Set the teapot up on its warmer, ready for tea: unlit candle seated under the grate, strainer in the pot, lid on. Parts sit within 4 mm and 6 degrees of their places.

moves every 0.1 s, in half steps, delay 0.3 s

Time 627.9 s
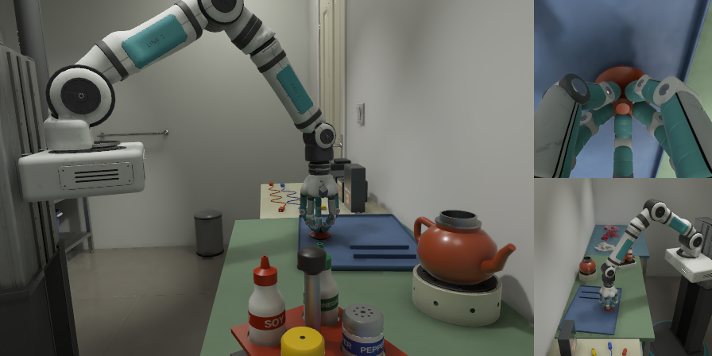C510 R535577493500600500446500584018t500483647i516495647m510514647r490514647l484495647e474437465

Rt500510494i485505491m490487490r508489492l516505490
Rm490487490r508489492
R499496496
R500486494
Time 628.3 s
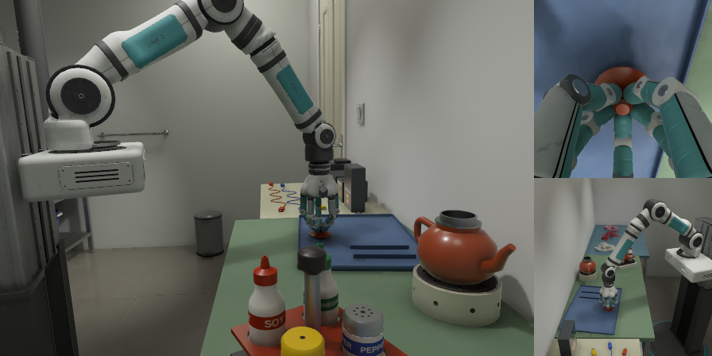C510 R535577493500600500446500584014t500485645i514495645m508512646r491512645l486495646e474437465

R503472488
R512460470
R522454448
R533448432
R538444421
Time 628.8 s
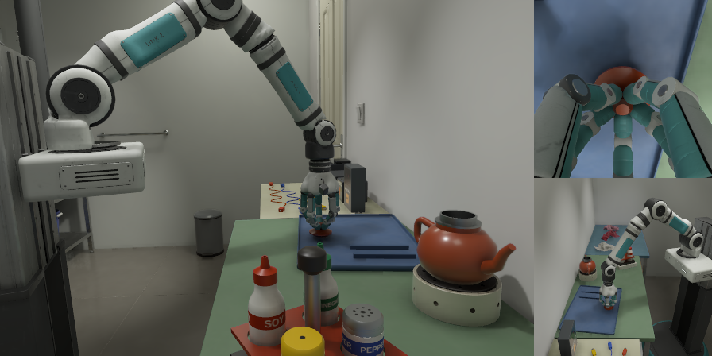C510 R536574491500600500446500584013t500485645i514495645m508512646r491512645l486495646e473435464

R539444417
R537448415
R537450415
R539450415
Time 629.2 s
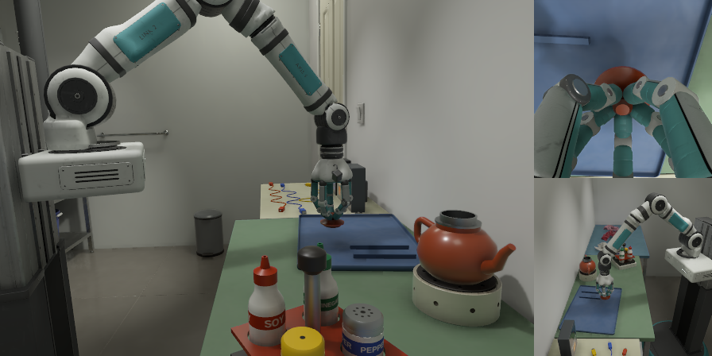C510 R543563478500600500446500584013t500485645i514495645m508512646r491512645l486495646e472429455

R540452413
R540452413i485505491r508490493l516506490
R540454413
R540456411
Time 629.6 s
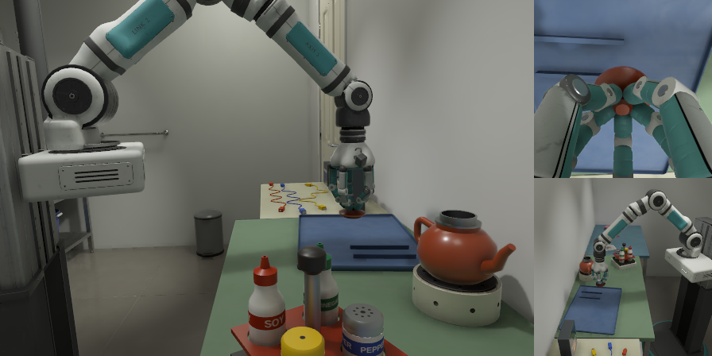C510 R552552459500600500446500584013t500485645i514495645m508512646r491512645l486495646e472427446

R540458411
R540458411
R540460411
R540462411
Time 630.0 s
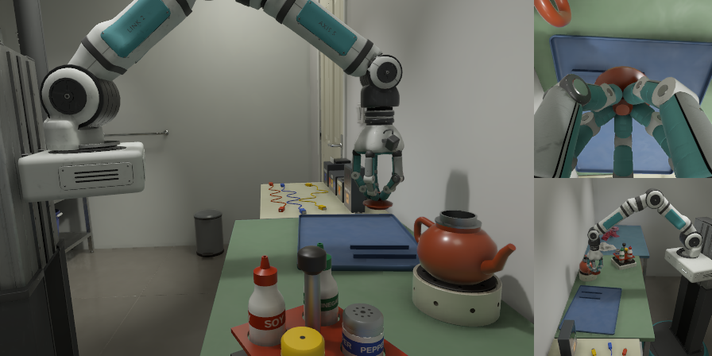C510 R561542440500600500446500584013t500485645i514495645m508512646r492512645l486496646e473427437

R542464412
R540470411m491486491r507489493l517505490
R536482419
R531492432
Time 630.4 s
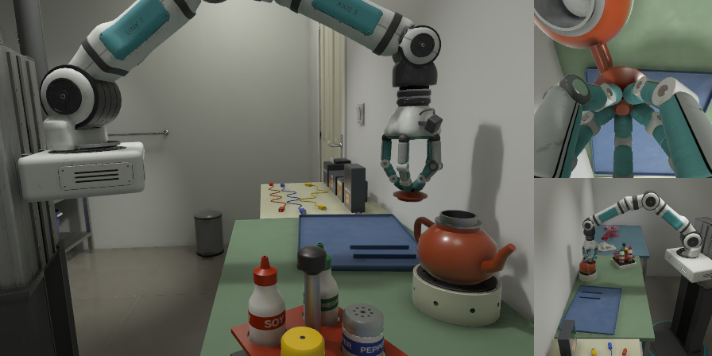C510 R571533420500600500446500584013t500485645i514495645m508512646r492512645l486496646e477432429

R521504454
R511514476
R502510492
hold
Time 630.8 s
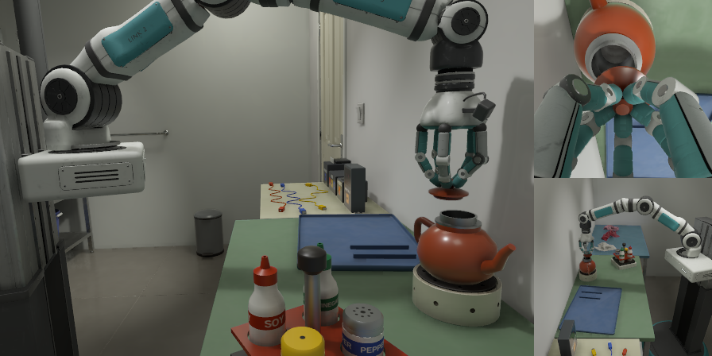C510 R580529402500600500446500584013t500485645i514495645m509511646r491512645l486495646e482441421

hold
hold
hold
R498498501
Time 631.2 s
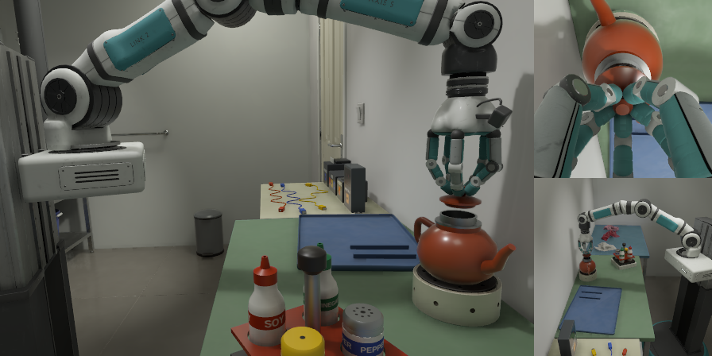C510 R581531399500600500446500584013t500485645i514495645m509511646r491512645l486495646e484445419

R497498503
hold
hold
hold
R498506501m490486490r507490494l517505489
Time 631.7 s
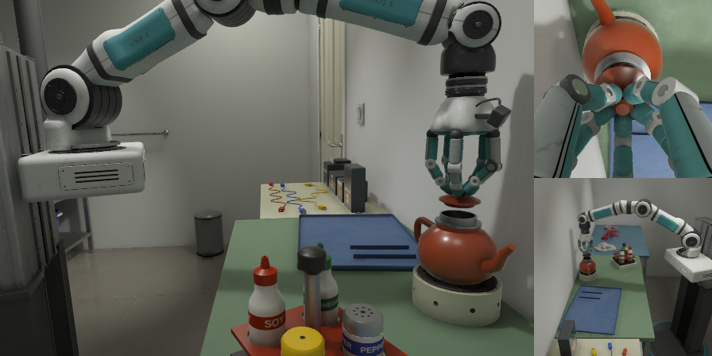C510 R581531399500600500446500584013t500485645i514495645m509511646r491512645l486495646e484445419

R498514501
R498518501
R498518501
R496512501
R496506501
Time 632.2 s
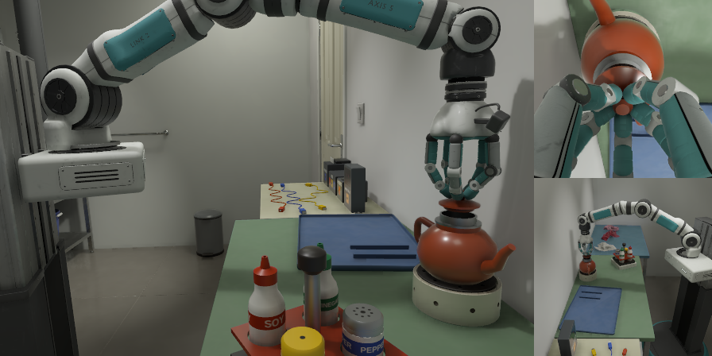C510 R581534399500600500446500584013t500485645i514495645m509511646r491512645l486495646e484445419

R498504499
R499504498
hold
hold
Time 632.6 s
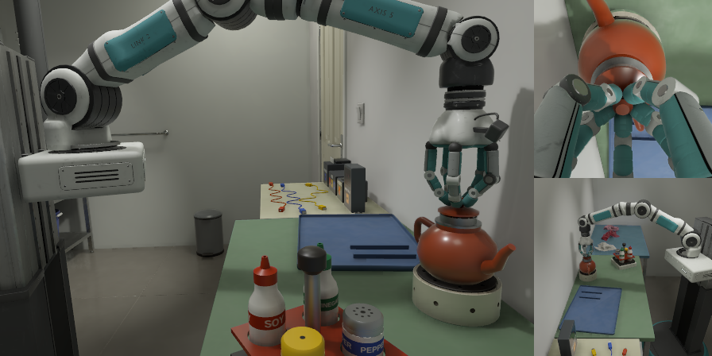C510 R581537400500600500446500584013t500485645i514495645m509511646r491512645l486495646e485446419

hold
R498498501t500505498i492502496m495493495r504495497l509503495
R498500501t500501500i499500500m500499500r500499500l501500500
Rt500499500i501500500m500501500r500501500l499500500
Rm500501500r499501500
Rt500499499i501500499m500501499l500500499
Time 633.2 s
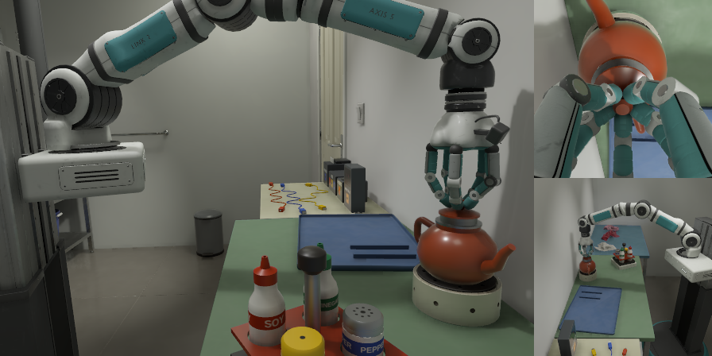C510 R581537399500600500446500584014t500484645i514495646m509511646r491512645l486495646e485447419

Rt500499499m501501499r499501499l499500499
Rt500495500i505498500m503504500r497504500l495498500
Rt500491500i510497500m507509500r494508500l489496500
Rt500488501i512496501m508511501r492510501l487496501
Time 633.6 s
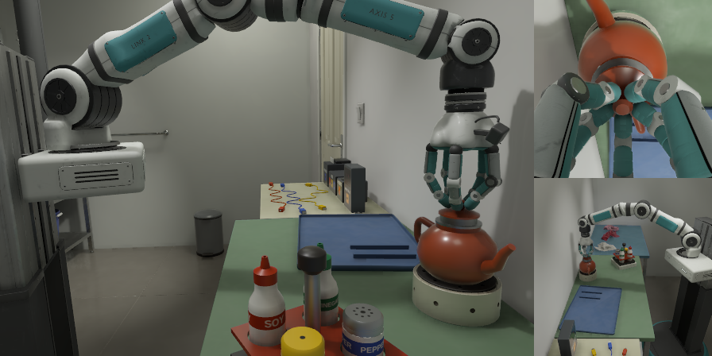C510 R581538399500600500446500584017t500483645i516494646m510513646r490513646l484495646e485447419

Rt500487501i513496501m508511501r492511501l487496501
Rt500487501i512496501m507510501r492511501l489496501
Rt500489500i511497500m506509500r493510500l490497500
Rt500494500
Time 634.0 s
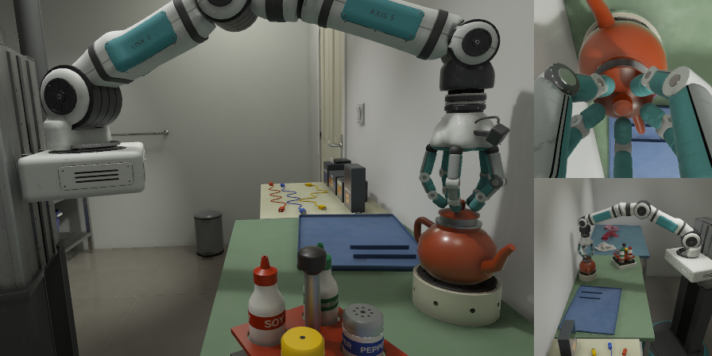C510 R581538399500600500446500584038t500472646i526491646m516522646r484521646l474491646e485447419

Ri504499500r498504500
hold
Rm501501500
hold
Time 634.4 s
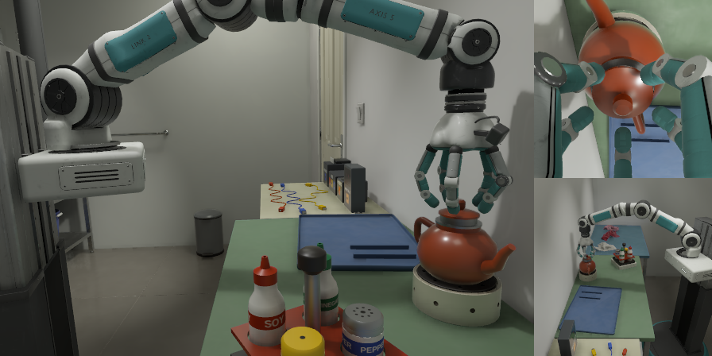C510 R581538399500600500446500584063t500460646i537488646m523531646r477532646l463488646e485447419

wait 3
R498490499
R498476499
R496456501
R496436501
R498424501
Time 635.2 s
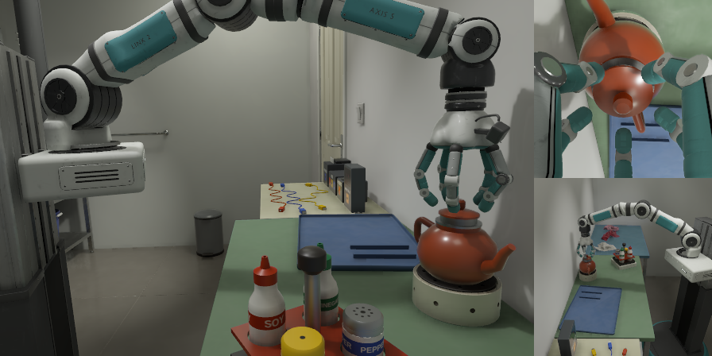C510 R581536399500600500446500584065t500460646i538488646m524533646r477533646l462488646e485447419

R498422501
R498434501
R496452499
R496472499
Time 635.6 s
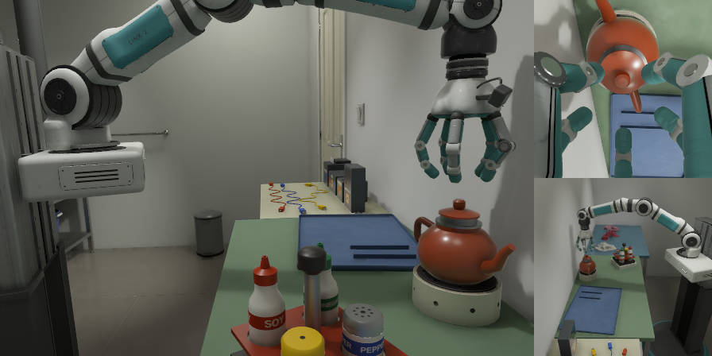C510 R581523399500600500446500584065t500460646i538488646m524533646r477533646l462488646e483443420

R498486499
R498496501
hold
hold
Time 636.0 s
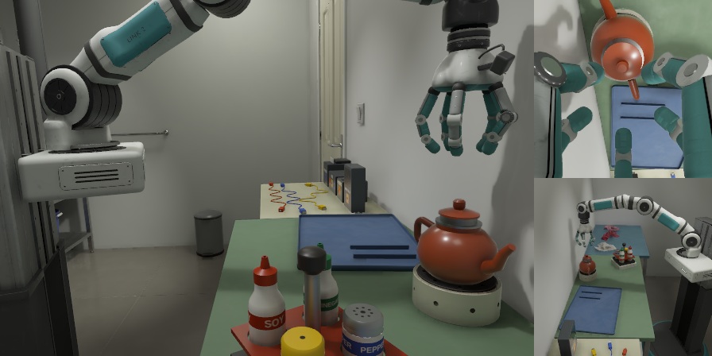C510 R581514399500600500446500584065t500460646i538488646m524533646r477533646l462488646e482440420

hold
hold
hold
hold
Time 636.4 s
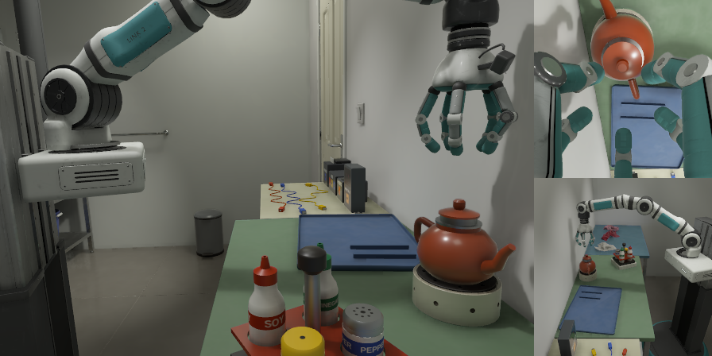C510 R581514399500600500446500584065t500460646i538488646m524533646r477533646l462488646e482441420

hold
hold
hold
hold
